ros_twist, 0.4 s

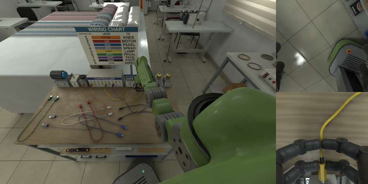R 602 -352 31, -12 7 -99, 51 86 1, 0, tips 18 -7 131, 18 5 131, -18 11 129, -18 -11 129. L 299 499 26, 0 0 -100, 38 -93 0, 126, tips 18 74 147, 18 -74 147, -18 -74 147, -18 74 147. Base. Head -30 50. Camera 101 -38 710, 56 -32 -76, -50 -87 0

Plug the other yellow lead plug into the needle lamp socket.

right_twist: {linear: {x: 0.019, y: -0.013, z: 0.000}, angular: {x: -0.02, y: 0.01, z: 0.00}}
right_gripper: {position: 0.000}
right_thumb: {thumb_x: 0.000, thumb_y: 0.000, thumb_z: 0.000}
right_index: {index_x: 0.000, index_y: 0.000, index_z: 0.000}
right_middle: {middle_x: 0.000, middle_y: 0.000, middle_z: 0.000}
right_ring: {ring_x: 0.000, ring_y: 0.000, ring_z: 0.000}
left_twist: {linear: {x: 0.000, y: 0.000, z: 0.000}, angular: {x: 0.00, y: 0.00, z: 0.00}}
left_gripper: {position: 0.126}
left_thumb: {thumb_x: 0.000, thumb_y: 0.000, thumb_z: 0.000}
left_index: {index_x: 0.000, index_y: 0.000, index_z: 0.000}
left_middle: {middle_x: 0.000, middle_y: 0.000, middle_z: 0.000}
left_ring: {ring_x: 0.000, ring_y: 0.000, ring_z: 0.000}
cmd_vel: {linear: {x: 0.000, y: 0.000}, angular: {z: 0.000}}
head: {pan: 0.00, tilt: 0.00}
